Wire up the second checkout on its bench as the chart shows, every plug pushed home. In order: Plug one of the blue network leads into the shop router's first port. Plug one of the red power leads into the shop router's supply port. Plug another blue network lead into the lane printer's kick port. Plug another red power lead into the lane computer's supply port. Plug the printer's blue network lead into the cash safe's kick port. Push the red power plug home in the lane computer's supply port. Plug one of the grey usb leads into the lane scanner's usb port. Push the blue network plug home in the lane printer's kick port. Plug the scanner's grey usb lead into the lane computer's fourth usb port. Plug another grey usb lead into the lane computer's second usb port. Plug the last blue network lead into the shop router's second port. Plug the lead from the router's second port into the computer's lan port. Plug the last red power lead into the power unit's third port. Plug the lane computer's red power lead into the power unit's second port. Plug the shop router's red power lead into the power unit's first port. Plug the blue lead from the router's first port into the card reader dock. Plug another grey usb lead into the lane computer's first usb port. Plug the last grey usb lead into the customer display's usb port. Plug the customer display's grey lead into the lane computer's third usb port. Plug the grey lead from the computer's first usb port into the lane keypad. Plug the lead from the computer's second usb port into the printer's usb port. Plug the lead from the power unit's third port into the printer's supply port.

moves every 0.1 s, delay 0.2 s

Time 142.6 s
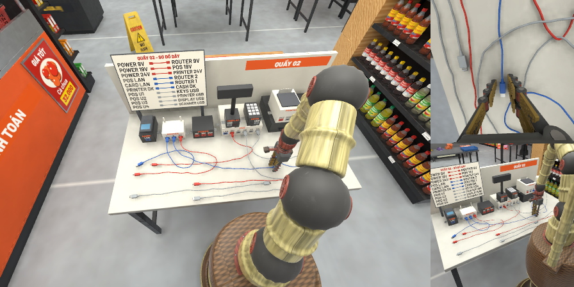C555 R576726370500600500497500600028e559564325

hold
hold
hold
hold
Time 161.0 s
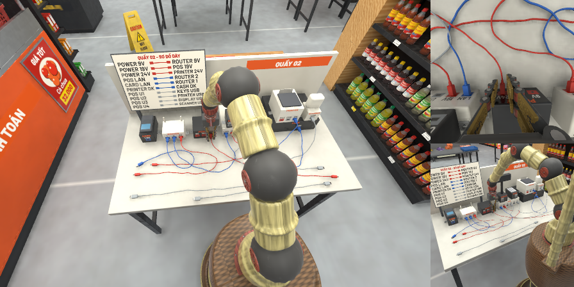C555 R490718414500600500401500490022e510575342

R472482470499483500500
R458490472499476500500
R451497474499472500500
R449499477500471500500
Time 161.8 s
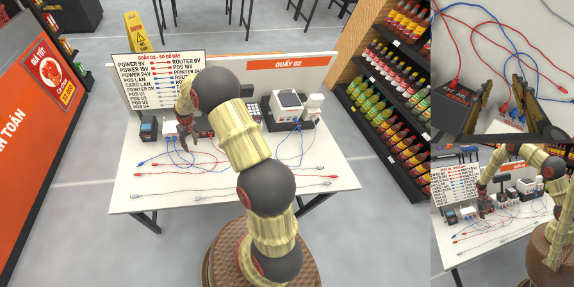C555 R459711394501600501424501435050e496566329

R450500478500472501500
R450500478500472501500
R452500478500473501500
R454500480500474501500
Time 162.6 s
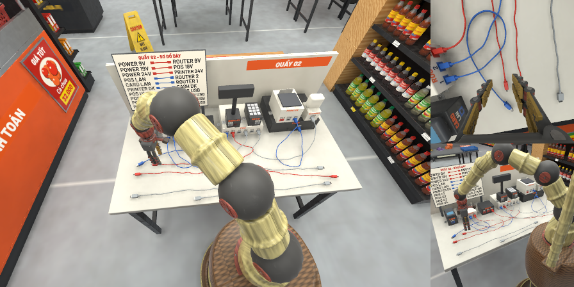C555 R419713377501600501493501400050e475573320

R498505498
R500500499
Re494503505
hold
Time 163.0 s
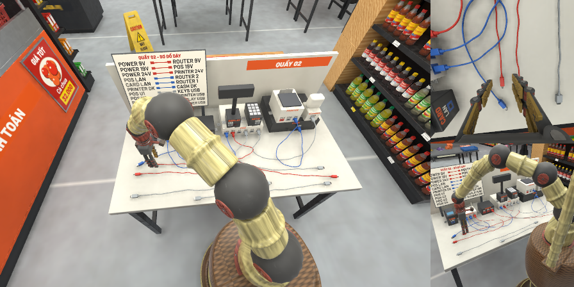C555 R415717375500600501498501400050e471576320

hold
hold
hold
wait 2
R502504500500499500476
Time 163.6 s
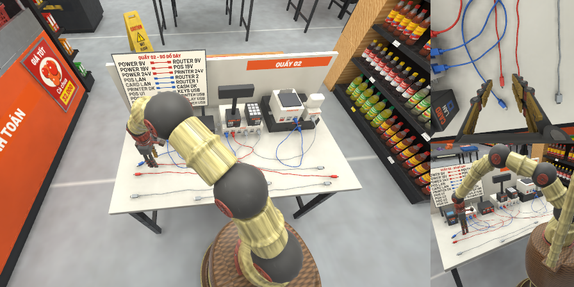C555 R415717375500600501498501400050e471576320

R503510500500498500500
R503515500500497500500
R502516500
R502514499500499500500
R502509499
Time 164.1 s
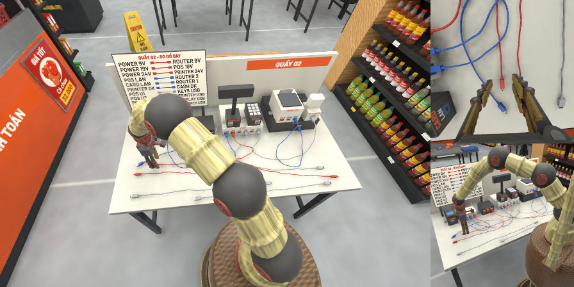C555 R415721375500600500501500400048e470578321

R501503500
hold
hold
R502498499500500500474
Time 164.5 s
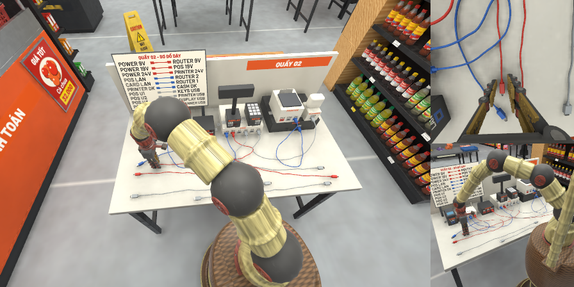C555 R415726375500600500502500400026e469582323

hold
hold
hold
hold
hold
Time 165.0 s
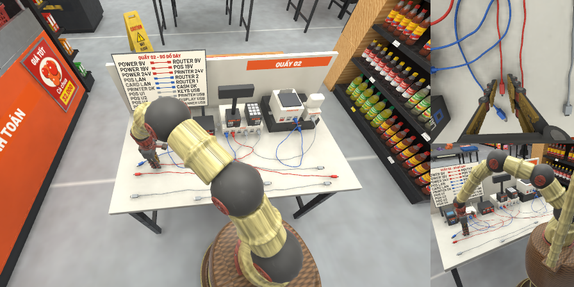C555 R415726375500600500502500400024e469582323

hold
hold
hold
hold
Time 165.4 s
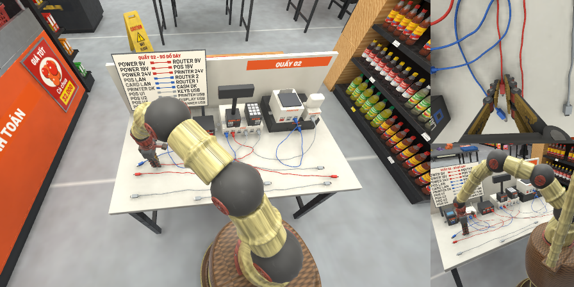C555 R415726375500600500502500400012e469582323

hold
hold
R501491499
R502482499
R504470499500505501500
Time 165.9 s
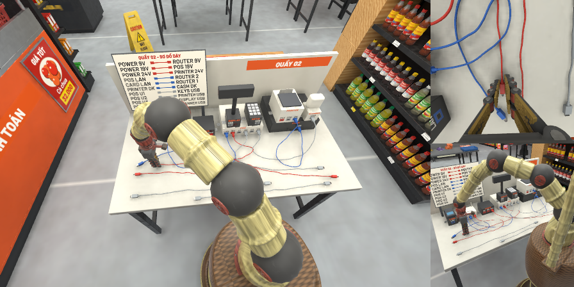C555 R415726375500600500502500400012e469582323

R509463498500511500500
R521460497500519500500
R533462498500524500500
R544472503499527500500
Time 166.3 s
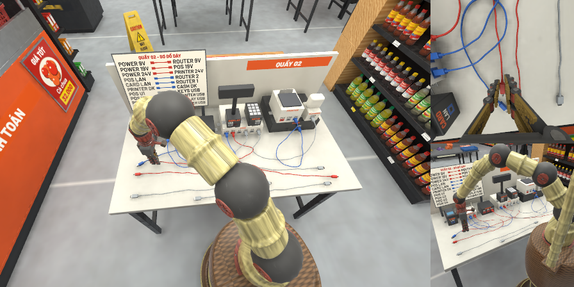C555 R417715375500600501494501400012e473574319

R550483508499527499500
R553493512499527499500
R553497514499527499500
R553500515500527500500
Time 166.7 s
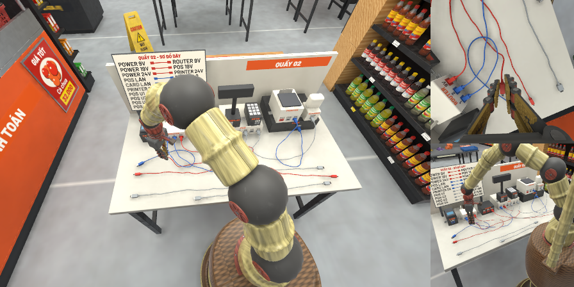C555 R433704376499600501457500410012e484562317

R552501517500527500500
R551503519500527499500
R548506523500527499500
R544510528500527499500
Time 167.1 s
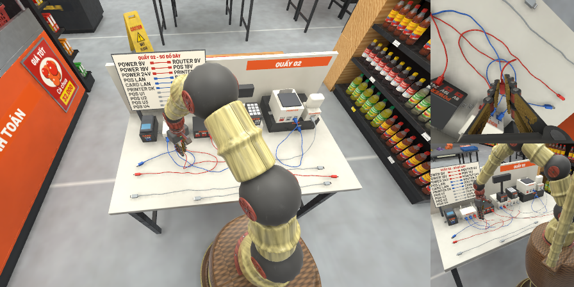C555 R458704384499600500422499438012e498559322

R539513532501527499500
R531515534501524499500
R523518531501521500500
R514518526501513500500
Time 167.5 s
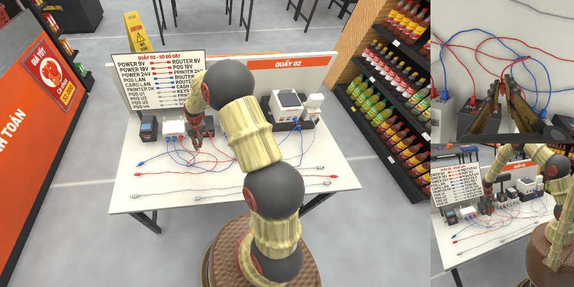C555 R474708394500600500405499470012e503562329

R507516520501505500500
R503511514
R501508508501500500500
R500503504
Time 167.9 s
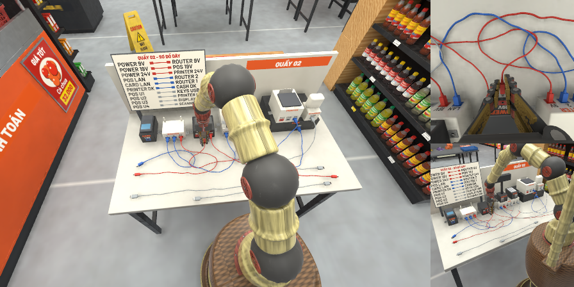C555 R481717406500600499401500490012e505571337

hold
hold
R501498499
hold
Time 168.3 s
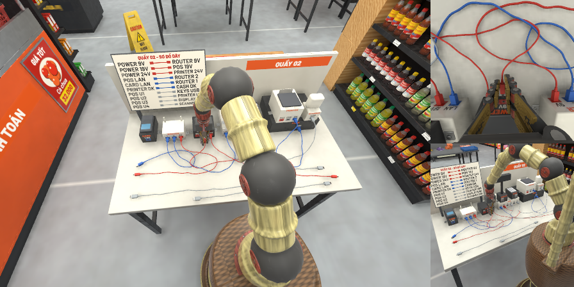C555 R481719408500600500400500490012e505573339

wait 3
R499500505
R498502511
R499502511
R500500507
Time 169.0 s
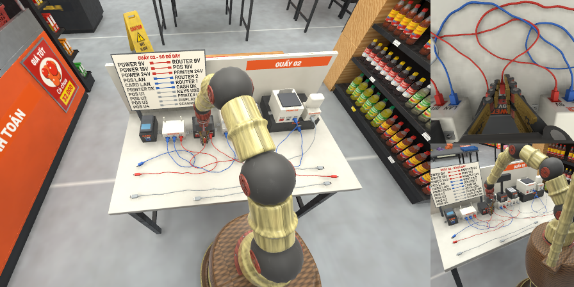C555 R481719409500600500400500490012e505574340

R501498505
R500497505
R500497506
R500497509
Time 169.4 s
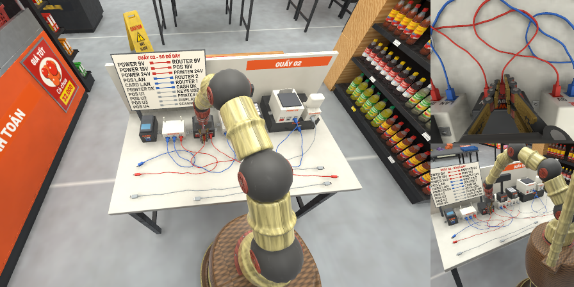C555 R480720413500600500400500490012e505576342

R500497511
R499497512
R499497512
hold
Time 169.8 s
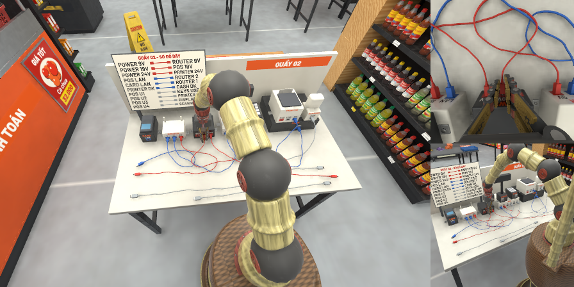C555 R480720415500600498401500490012e505578344

R500497504
R501498501
R501498499
R501498498
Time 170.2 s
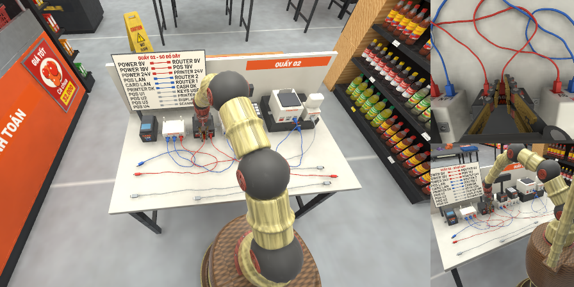C555 R480720417500600498401500490012e504579345

hold
R501497498
hold
hold
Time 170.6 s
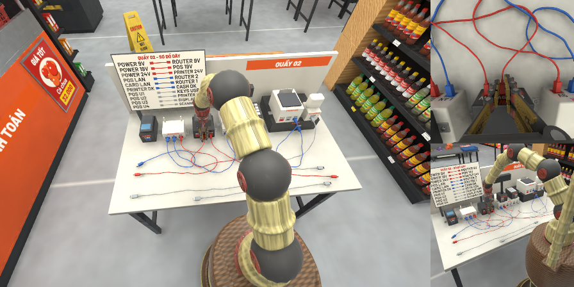C555 R480720415500600500401500490012e505578343

R501497499500500500510
hold
hold
hold
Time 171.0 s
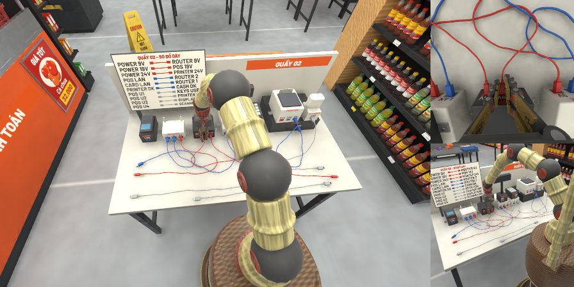C555 R480720415500600500401500490012e505578342

hold
hold
hold
hold
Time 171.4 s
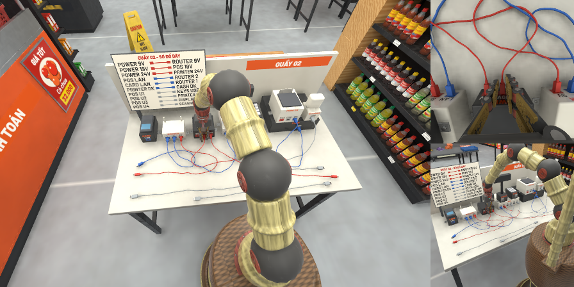C555 R480720415500600500401500490021e505577343

R501493494
R501486487500500500528
R495478476501496500500
R485475466500490500500
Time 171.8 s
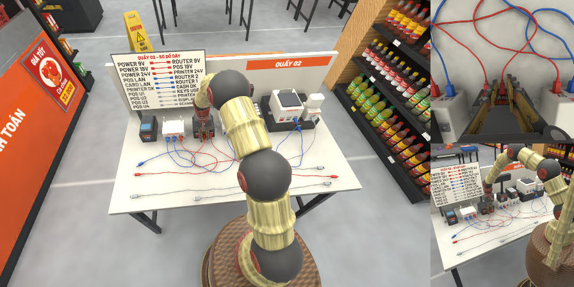C555 R480719414500600500401500490022e505577342

R467482463500481500500
R452492465499474500500
R444499467499471499500
R442500469499471500500
